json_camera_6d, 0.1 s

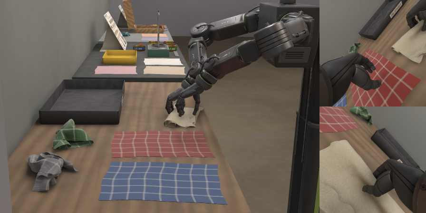R 64 31 1922, -3 96 27, -100 -2 -5, 23, tips 18 17 105, 13 54 106, 2 51 106, -10 48 102, -23 44 92. L 106 20 1654, -1 96 27, 97 7 -22, 30, tips 13 -18 105, 17 -61 105, 3 -60 105, -11 -61 102, -23 -62 91. Base. Camera 570, 1 -96 -27
{"right": {"position": [0.064, 0.031, 1.922], "rotation": [0.047, 0.272, -0.961, -0.998, -0.019, -0.054], "gripper": 0.023, "thumb": [0.018, 0.017, 0.105], "index": [0.013, 0.054, 0.106], "middle": [0.002, 0.051, 0.106], "ring": [-0.010, 0.048, 0.102], "little": [-0.023, 0.044, 0.092]}, "left": {"position": [0.106, 0.020, 1.654], "rotation": [0.231, -0.264, 0.936, 0.973, 0.073, -0.220], "gripper": 0.030, "thumb": [0.013, -0.018, 0.105], "index": [0.017, -0.061, 0.105], "middle": [0.003, -0.060, 0.105], "ring": [-0.011, -0.061, 0.102], "little": [-0.023, -0.062, 0.091]}, "base": [0.000, 0.000, 0.000]}

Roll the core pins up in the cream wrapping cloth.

{"right": {"position": [0.062, 0.019, 1.919], "rotation": [0.077, 0.273, -0.959, -0.996, -0.010, -0.083], "gripper": 0.008, "thumb": [0.016, 0.053, 0.091], "index": [0.016, 0.032, 0.098], "middle": [0.003, 0.039, 0.101], "ring": [-0.010, 0.044, 0.101], "little": [-0.023, 0.044, 0.092]}, "left": {"position": [0.106, 0.020, 1.654], "rotation": [0.231, -0.265, 0.936, 0.973, 0.074, -0.220], "gripper": 0.029, "thumb": [0.013, -0.018, 0.104], "index": [0.017, -0.061, 0.105], "middle": [0.003, -0.060, 0.105], "ring": [-0.011, -0.061, 0.102], "little": [-0.023, -0.061, 0.091]}, "base": [0.000, 0.000, 0.000]}
